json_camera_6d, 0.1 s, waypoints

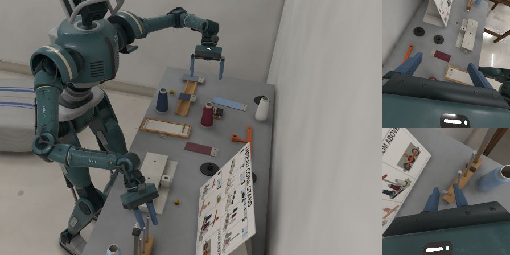R -137 311 1493, 30 95 11, -79 31 -53, 34. L 63 -221 1943, -9 98 -16, -100 -10 -2, 110. Base. Camera 1283, 9 -79 -60
{"right": {"position": [-0.137, 0.311, 1.493], "rotation": [0.534, -0.074, -0.842, -0.790, 0.310, -0.528], "gripper": 0.034}, "left": {"position": [0.063, -0.221, 1.943], "rotation": [0.038, -0.161, -0.986, -0.995, -0.096, -0.023], "gripper": 0.110}, "base": [0.000, 0.000, 0.000]}

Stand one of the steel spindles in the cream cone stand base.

{"right": {"position": [-0.137, 0.313, 1.493], "rotation": [0.534, -0.076, -0.842, -0.790, 0.310, -0.529], "gripper": 0.000}, "left": {"position": [0.063, -0.221, 1.942], "rotation": [0.036, -0.171, -0.985, -0.995, -0.098, -0.019], "gripper": 0.110}, "base": [0.000, 0.000, 0.000]}
